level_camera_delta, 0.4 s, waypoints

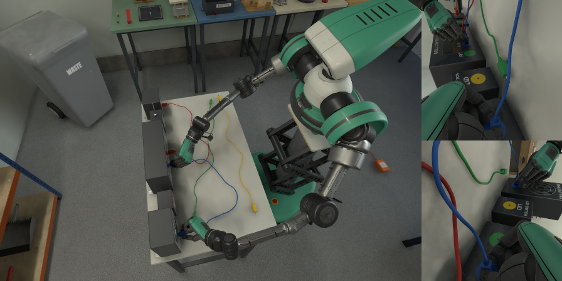R -169 934 504, -79 59 -15, 19 1 -98, 2, tips 16 35 124, 16 58 125, 7 45 63, -10 43 56, -22 41 51. L -103 935 197, -77 61 -19, 23 -1 -97, 0, tips 16 -38 123, 16 -61 125, 7 -44 63, -10 -43 56, -22 -41 51. Base. Camera 1801, 0 83 56, 100 0 0

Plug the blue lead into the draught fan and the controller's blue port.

R491501501500501501498t505534483i507467482m500499501r500500500l500500500 L493501496500499501500t503469485i506533484m500500501r500500500l500500501 B500500500
